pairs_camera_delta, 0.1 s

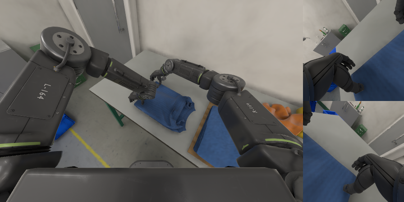R 31 -135 732, 0 58 81, -82 -47 33, 52, tips 13 7 104, 18 72 105, 4 72 105, -10 73 102, -22 70 93. L -83 0 637, 0 58 81, 82 47 -34, 52, tips 13 -7 105, 18 -72 105, 3 -71 105, -11 -73 102, -23 -70 93. Base. Head 0 54. Camera 706, 0 -58 -82

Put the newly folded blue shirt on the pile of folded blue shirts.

R: position x=-1 y=+11 z=+15 grip=-1 thumb thumb_x=+0 thumb_y=+0 thumb_z=+0 index index_x=+0 index_y=+0 index_z=+1 middle middle_x=+0 middle_y=+0 middle_z=+0 ring ring_x=+0 ring_y=+0 ring_z=+0 little little_x=-1 little_y=+3 little_z=-1 | L: position x=-2 y=+12 z=+15 grip=-1 thumb thumb_x=+0 thumb_y=+0 thumb_z=-1 index index_x=+0 index_y=+0 index_z=+0 middle middle_x=+0 middle_y=+0 middle_z=+0 ring ring_x=+0 ring_y=+0 ring_z=+0 little little_x=-1 little_y=-3 little_z=-1 | base forward=+0 left=+0 turn_left=+0.0
